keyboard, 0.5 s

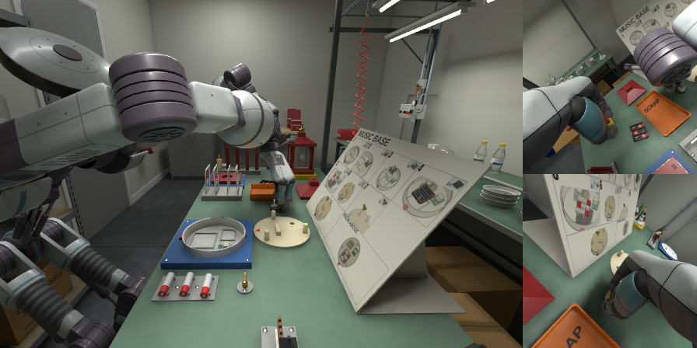R 67 328 697, -1 100 5, 28 5 -96, 13, tips 21 35 153, 23 82 155, 9 54 90. L 17 148 952, 0 100 0, -98 1 17, 9, tips 21 -37 153, 24 -79 155, 8 -54 93. Camera 346, 0 31 95, 100 -1 0

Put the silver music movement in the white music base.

R> a32 r60 s37 i1 e22 l1 x13 thumb 1 3 -1 index 1 -3 -1 middle 0 1 -6 L> x1
